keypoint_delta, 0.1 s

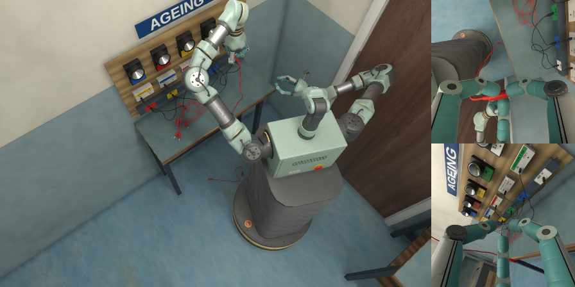R 288 1262 1000, -90 0 43, 0 100 0, 22, tips 0 -19 146, 16 9 146, -16 9 146. L 46 991 912, -1 100 0, -72 -1 69, 11, tips 0 13 131, 12 -7 131, -13 -6 131. Base. Camera 2298, -3 89 45, 100 3 0

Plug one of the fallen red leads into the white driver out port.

R500500500500495500500504500t500500500i500500500m500500500 L500500500508500492492500508t500498499i497500498m506504496 B500500500
